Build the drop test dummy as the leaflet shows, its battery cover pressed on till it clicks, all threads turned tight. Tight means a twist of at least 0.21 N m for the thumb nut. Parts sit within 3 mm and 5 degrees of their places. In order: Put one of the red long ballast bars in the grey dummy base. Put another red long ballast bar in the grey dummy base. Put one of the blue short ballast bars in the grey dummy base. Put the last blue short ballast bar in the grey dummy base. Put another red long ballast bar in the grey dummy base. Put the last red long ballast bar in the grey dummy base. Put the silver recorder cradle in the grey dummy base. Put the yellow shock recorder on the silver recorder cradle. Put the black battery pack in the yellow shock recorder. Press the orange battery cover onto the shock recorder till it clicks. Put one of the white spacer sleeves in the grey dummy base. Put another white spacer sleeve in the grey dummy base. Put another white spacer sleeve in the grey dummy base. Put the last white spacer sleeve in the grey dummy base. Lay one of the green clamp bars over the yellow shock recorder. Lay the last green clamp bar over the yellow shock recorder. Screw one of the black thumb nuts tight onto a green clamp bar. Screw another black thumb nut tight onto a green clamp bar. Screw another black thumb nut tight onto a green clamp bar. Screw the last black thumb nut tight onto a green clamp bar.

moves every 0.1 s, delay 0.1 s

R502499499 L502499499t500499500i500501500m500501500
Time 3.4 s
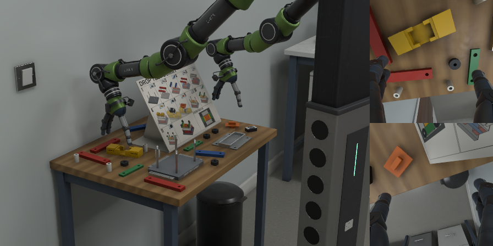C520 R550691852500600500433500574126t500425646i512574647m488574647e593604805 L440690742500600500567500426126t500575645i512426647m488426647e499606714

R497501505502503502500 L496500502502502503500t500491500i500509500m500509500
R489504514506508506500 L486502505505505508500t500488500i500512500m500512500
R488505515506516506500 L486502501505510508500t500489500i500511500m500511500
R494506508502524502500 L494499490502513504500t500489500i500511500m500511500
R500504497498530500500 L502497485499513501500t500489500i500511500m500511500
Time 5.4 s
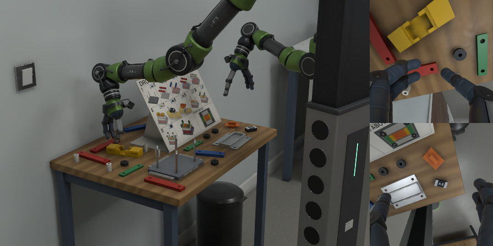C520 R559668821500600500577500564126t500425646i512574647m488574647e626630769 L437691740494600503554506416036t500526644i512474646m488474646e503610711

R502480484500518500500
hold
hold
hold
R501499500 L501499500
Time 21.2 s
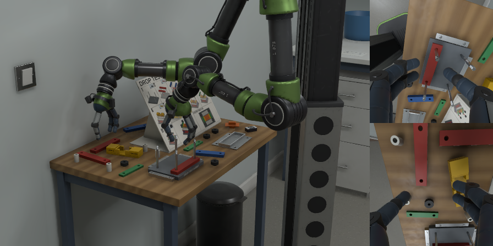C520 R427688742501600500549500587064t500459646i512540647m488540647e522624756 L497676701503600502406502535038t500528646i512473647m488473647e574630634

R472521505501509502500t500509498i500493499m500493499 L482463444498473502500
R485511503t500503500i500497500m500497500 L485469454498477502500
R495504501t500508498i500493499m500493499 L490478467498483501500
Rt500518495i500486497m500486497
Rt500504500i500497500m500497500
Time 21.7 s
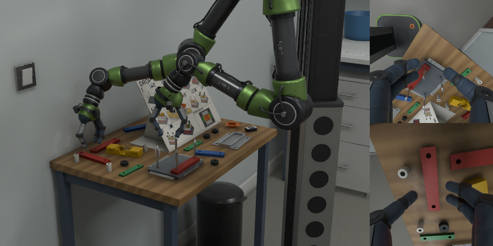C520 R416697744500600500559500581043t500470645i512530646m488530646e509617757 L490662679501600502400501501038t500528646i512473647m488473647e579629636

Rt500494502i500503501m500503501 L500498498
hold
hold
Ri500502500m500502500
hold
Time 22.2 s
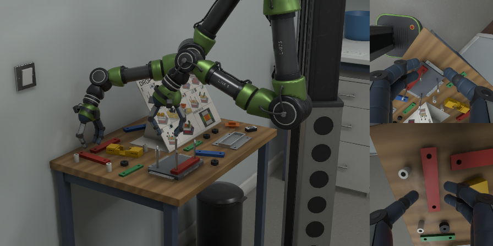C520 R415697744500600500559500581041t500470645i512528647m488528647e509617757 L489661677501600500400501497038t500528646i512473647m488473647e579630637

L501500500
R501499499
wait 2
R502507500
R502515500499500499500
R503522500
R502523499
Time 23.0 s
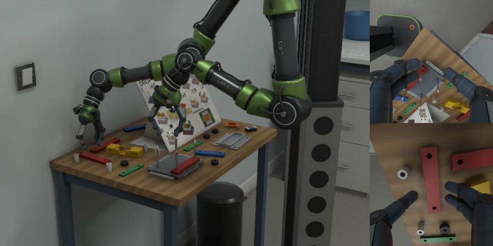C520 R416699743500600500559500581042t500470645i512529646m488529646e508617757 L489661677501600500400501497038t500528646i512473647m488473647e578630637

R502523500
R501520500
R502516500t500504499i500497499m500497499
R501511500t500502500i500498500m500498500
R502506500t500505499i500496500m500496500
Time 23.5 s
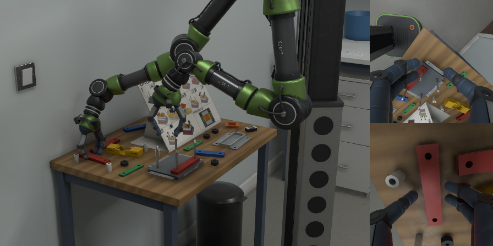C520 R416709743501600500559500581041t500471645i512528646m488528646e503612757 L489661677501600500400501497038t500528646i512473647m488473647e579630637

Rt500499500i500501500m500501500
Rt500499500i500500501m500500501
Rt500503501i500497501m500497501
Rt500507501i500493501m500493501
R501501499t500512497i500491498m500491498
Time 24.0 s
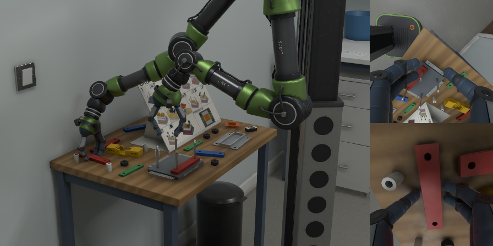C520 R416710743501600500559500581035t500474645i512526647m488526647e501611757 L489661677501600500400501497038t500528646i512473647m488473647e579630637

R501502499t500523490i500480493m500480493
Rt500530485i500475490m500475490
Rt500528486
hold
hold
R501490499499499500500
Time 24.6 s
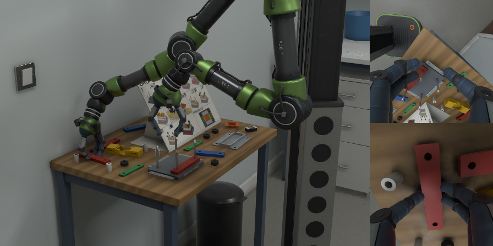C520 R416710743501600500559499581024t500480644i512521646m488521646e500611757 L489661677501600500400501497038t500528646i512473647m488473647e578630637

R502479499499496500500
R503469500500486500500
R506465502500475500500
R509466505500467500500
R511469508500464500500
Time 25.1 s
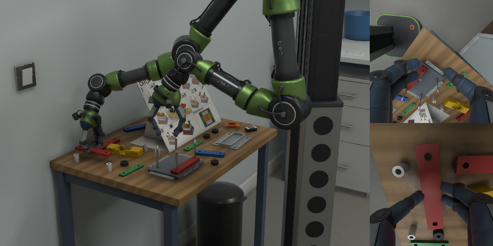C520 R417702743501600500544500590024t500480644i512521646m488521646e505614757 L489661677501600500400501497038t500528646i512473647m488473647e579630637

R512475511500463500500
R514479513500462500500
R515483514500462500500
R517486515500462499500
R519488514500463499500
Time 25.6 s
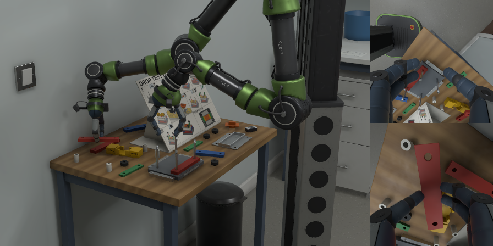C520 R422693748500600501492499600024t500480644i512521646m488521646e504614760 L489661677501600500400501497038t500528646i512473647m488473647e579630637

R520490514500462499500
R520491512500462500500
R519493512500462500500
R513495511502464504500
R505498510503465507500
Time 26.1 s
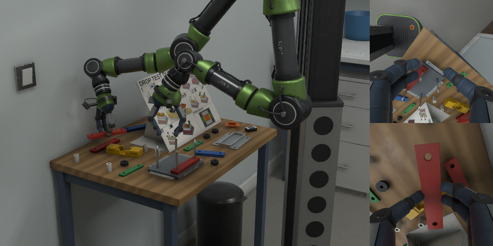C520 R429690754499600501442499581024t500480644i512521646m488521646e504613761 L489661677501600500400501497038t500528646i512473647m488473647e579630637

R499500508504465511500t500526488i500476490m500475490
R495500506505465513500
R495500504506465513500
R496499502506465512500
R500498500507465510500
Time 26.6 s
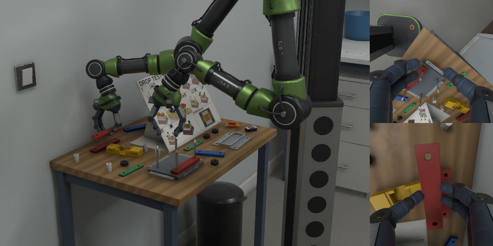C520 R428691757482598502411483543024t500480644i512521646m488521646e507615759 L489661677501600500400501497038t500528646i512473647m488473647e579630637

R502496499507465509500
R506496498508465507500
R508495497508464505500
R511495496509464503500
R514494495509464502500
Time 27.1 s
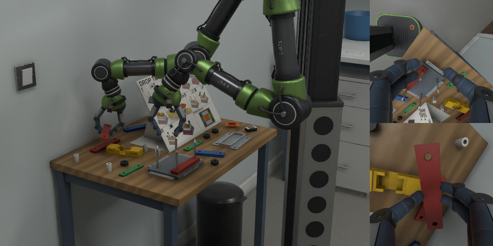C520 R429690757471596499405471492024t500480644i512521646m488521646e514620756 L489661677501600500400501497038t500528646i512473647m488473647e579630637

R517493495509464500500
R521492494509464498500
R524491493509464497500
R527491492509464496500
R531491491509464494500
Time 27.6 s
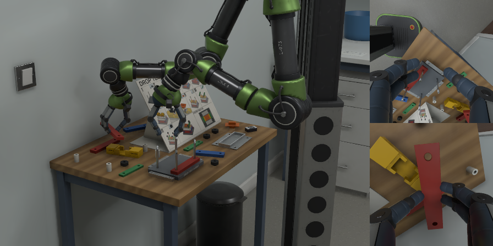C520 R436688754473596496422476442024t500480644i512521646m488521646e523624753 L489661677501600500400501497038t500528646i512473647m488473647e578630637

R535490490508465492500
R539490489508465491500
R542489488507465490500
R547489488506465489500
R549489487505465488500
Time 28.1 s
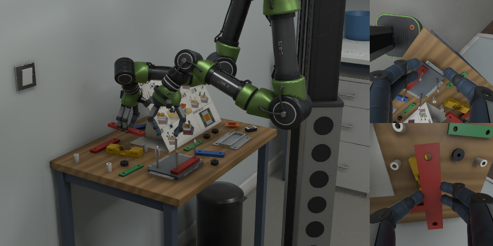C520 R451684750486599496459491409024t500480644i512521646m488521646e535628752 L489661677501600500400501497038t500528646i512473647m488473647e578630637

R544490487504465490500
R536491487503464493500
R527493487501464497500
R522494487500463499500
R520495486500463500500
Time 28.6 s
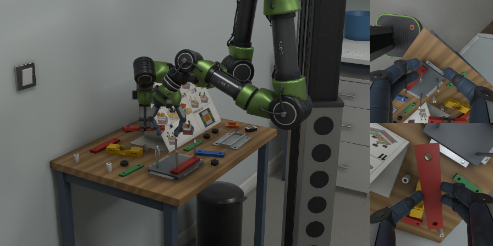C520 R467681744499600498509498400024t500480644i512521646m488521646e550631753 L489661677501600500400501497038t500528646i512473647m488473647e578630637

R519496486500463500500
R520497486500463500500
R521498487499463500500
R522500487499463501500
R522502488499464501500
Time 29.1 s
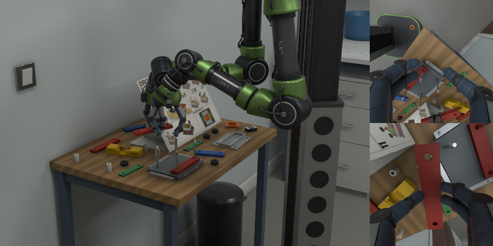C520 R475680739501600498559498419024t500480644i512521646m488521646e563631758 L489661677501600500400501497038t500528646i512473647m488473647e578630637

R520504489500469501500
R516504492500476500500
R510502495500485500500
hold
hold
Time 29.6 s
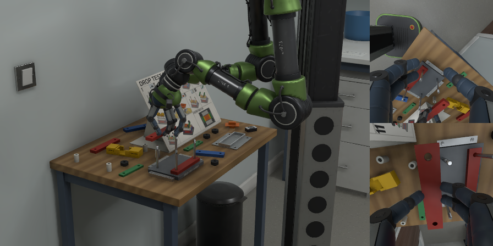C520 R482682735501600498584498446024t500480644i512521646m488521646e574630763 L489661677501600500400501497038t500528646i512473647m488473647e578630637

hold
R502499500499500500500
hold
R502498500
hold
R504499495
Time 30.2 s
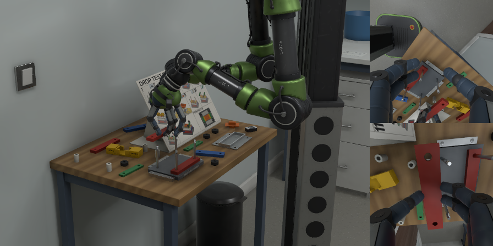C520 R482682735501600497585497447024t500480644i512521646m488521646e575630763 L489661677501600500400501497038t500528646i512473647m488473647e578630637

R509500487
R513501481499500501500
R515501479t500525489m500475489
R512502484
R508502490
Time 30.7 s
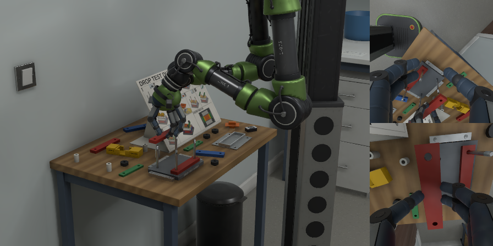C520 R485683730501600497585498447024t500480644i512521646m488521646e575630765 L489661677501600500400501497038t500528646i512473647m488473647e578630637

R504503496
R501503499
R501504500
R501504500
R501510500
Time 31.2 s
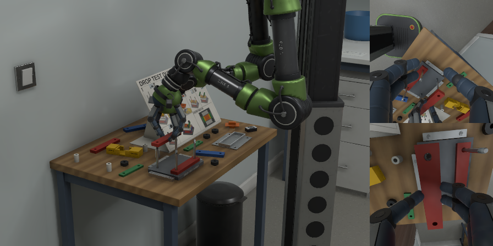C520 R487685728501600497585498447024t500480644i512521646m488521646e575630766 L489661677501600500400501497038t500528646i512473647m488473647e578630637

R501520500
R501529500
R501535500
R501536500
R501537500
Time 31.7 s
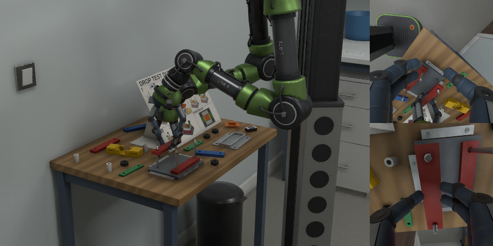C520 R487694728501600497585497447024t500480644i512521646m488521646e574630765 L489661677501600500400501497038t500528646i512473647m488473647e578630637

R501531500
R501521500
R501511500t500513496i500487496m500487496
R501503500t500500499i500499500m500499500
Rt500499500i500501500m500501500
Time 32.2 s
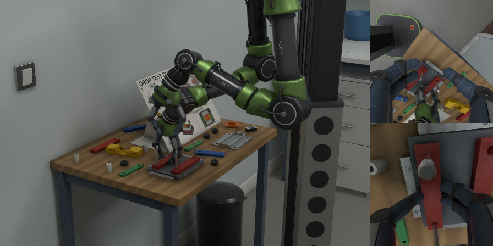C520 R487706728501600496585497447024t500480644i512521646m488521646e573630764 L489661677501600500400501497038t500528646i512473647m488473647e578630637

Rt500498500i500503500m500503500
Rt500497500i500504500m500504500
hold
Ri500503500
hold
Ri500502500
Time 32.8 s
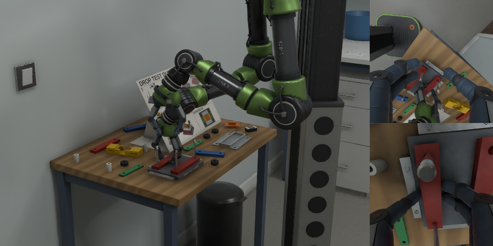C520 R487706728501600496585498447033t500475644i512525646m488525647e573630764 L489661677501600500400501497038t500528646i512473647m488473647e578630637

Ri500502500
hold
R500500500
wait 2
R501490500m500500499
R501479500i500499500
R501466500t500499500
R501457500500501500500t500498501m500501501
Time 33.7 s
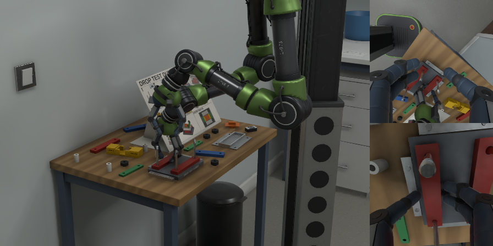C520 R487704728501600496585498447034t500475644i512527646m488526646e573630765 L489661677501600500400501497038t500528646i512473647m488473647e578630637

R501451503t500498501i500500501m500501501
R501448508500503500500t500498501 L500499502500499501500t500502500i500498500m500498500
R499448523501508500500 L494501510500493501500
R499449538501514499500 L487502520500485500500i500498500
R501454553501520499500 L481505530500476500500
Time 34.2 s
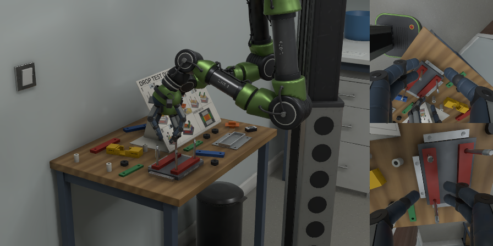C520 R486684730500600496583498444037t500472645i512527647m488527647e576630766 L488661678500600500400500495041t500529646i512472647m488472647e578630637

R505461561501523499500 L480507537500469500500
R509470567501526499500 L483510539499465500500
R513476570502528499500 L488511538499463500500
R517481571502529499500 L492511536499463500500
R520485571502530499500 L495510534500463501500
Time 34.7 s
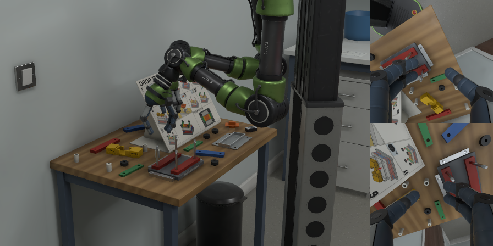C520 R488669755500600497561497421037t500472645i512527647m488527647e581629761 L481665692501600500411501455042t500530646i512471647m488471647e561631647

R523488571501531499500 L497510534501464501500
R524491571501531500500 L496510536502464502500
R526493571502531499500 L488511543506466505500
R527495571502531499500 L480511551510467509500
R529496570502531499500 L476511555514469510500
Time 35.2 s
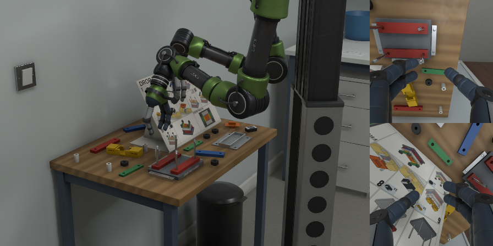C520 R497664784500600497522497402037t500472645i512527647m488527647e583628751 L478670707498600502445500417042t500530646i512471647m488471647e549629660

R530497570502530499500 L478510556517469509500
R532497569502529499500 L483509552519469507500
R533498568502527499500 L488508548520469504500
R535499567501526499500 L493507543519469502500
R536499567501524499500 L497506539519468499500
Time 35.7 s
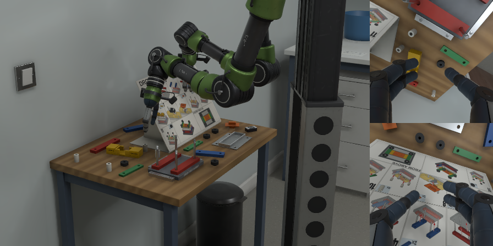C520 R509662813500600498480498402037t500472645i512527647m488527647e572630747 L469674730481596520486517402042t500530646i512471647m488471647e539625672

R537500567501523499500 L502505535518468497500
R538500566502521499500 L505504531517467495500
R538501566502520499500 L507503527515467493500
R539500565502519499500 L510502523514467491500
R539500566501517499500 L513501520512467490500
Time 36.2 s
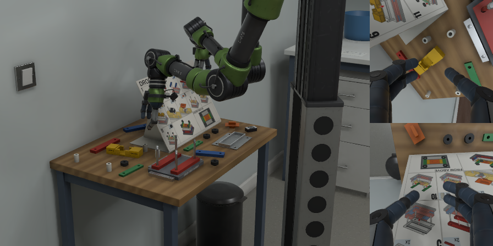C520 R523662840500600498450498414037t500472645i512527647m488527647e559631756 L469677746472591532531540414042t500530646i512471647m488471647e535622677

R537498564502515500500 L515501517511467489500
R528497556502511500500 L518500514509467487500
R518495545502507500500 L520500511508467486500
R509496528 L523499508505467485500
L526499505503467484500
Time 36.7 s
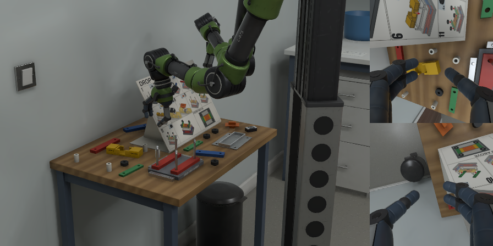C520 R536662865499600499434499425037t500472645i512527647m488527647e553630774 L475677754471590532572542445042t500530646i512471647m488471647e534621679

L530499502501468483500
L533499499499468482500
L537498495497469482500
L540497492494469482500
L544498486491470482500
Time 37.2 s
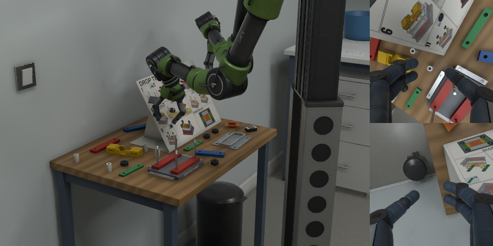C520 R537661869500600500433500426037t500472645i512527647m488527647e552629777 L487677755481596521597522486042t500530646i512471647m488471647e536622678

L547499482489470483500
L546501483489469486500
L542503488491467489500
L535506497494466494500
L530508503497464497500
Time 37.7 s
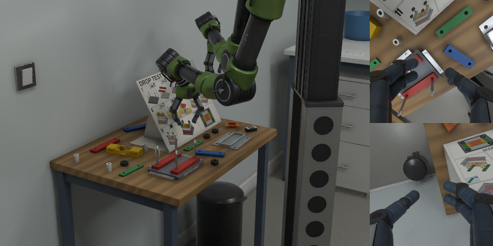C520 R537662869500600500433500426037t500472645i512527647m488527647e552629777 L506677749497600503596502529042t500530646i512471647m488471647e542625673

L527511507499464499500
L526514507501463500500
L525519507501463500500
L524523505501463500500
R501499499 L524529504501463500500
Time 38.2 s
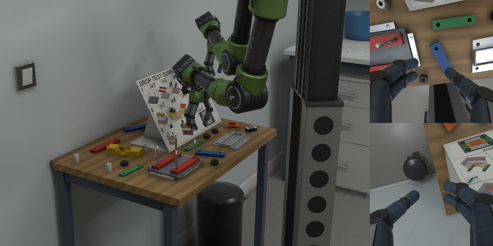C520 R537662869500600500433500426037t500472645i512527647m488527647e552629777 L517682751499600499569501573042t500530646i512471647m488471647e551629665

L522533502501465501500
L519532501501470501500
L514528500501476501500
L508518499501485500500
L504509499
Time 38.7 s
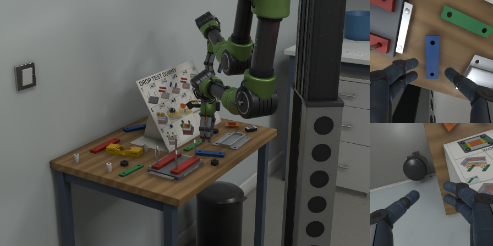C520 R537662869500600500433500426037t500472645i512527647m488527647e552629777 L525695753500600499528501596042t500530646i512471647m488471647e557630658

hold
hold
L501500499
hold
hold
hold
R501499498
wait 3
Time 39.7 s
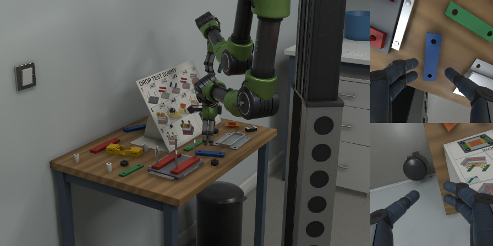C520 R537662869500600500433500426037t500472645i512527647m488527647e552629777 L526697753500600500522500598042t500530646i512471647m488471647e557631657

L501507499
L502515499
L502522499
L502523499501501500500
L501522500
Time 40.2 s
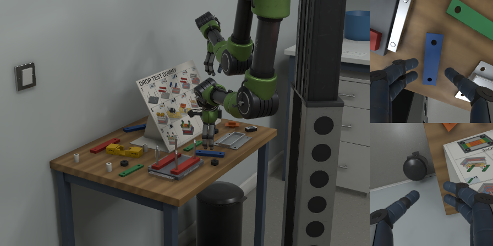C520 R537662869500600500433500426037t500472645i512527647m488527647e552629777 L526702753500600500522500598042t500530646i512471647m488471647e557631658

L501520499t500499500i500501500m500501500
L501516499t500495499i500503499m500504499
L501512499t500499500i500501500m500501500
Lt500496499i500504499m500504499
Lt500501500i500500501m500500501
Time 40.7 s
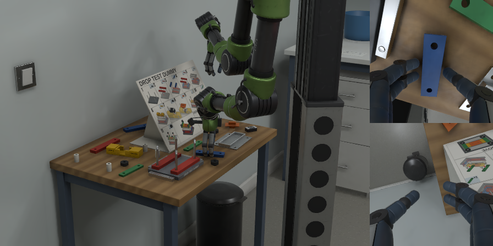C520 R537662869500600500433500426037t500472645i512527647m488527647e552629777 L526710753500600500523500597038t500527645i512473646m488473646e557630659

L501501499m500500501
Lt500497500i500503500m500503500
Lt500490501i500505500m500505500
Li500505500
Lt500496500i500505500m500505500
L501502499i500501500m500501500
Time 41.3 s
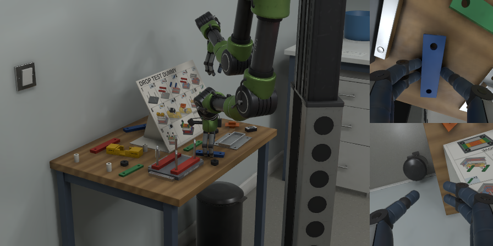C520 R537662869500600500433500426037t500472645i512527647m488527647e552629777 L526710753500600500523500597028t500521646i512477647m488477647e556630659

Lt500488495i500510497m500510497
Lt500477490i500518494m500518494
Lt500469484i500525490m500524490
Lm500524490
Li500525490m500525490
hold
Lt500472486
hold
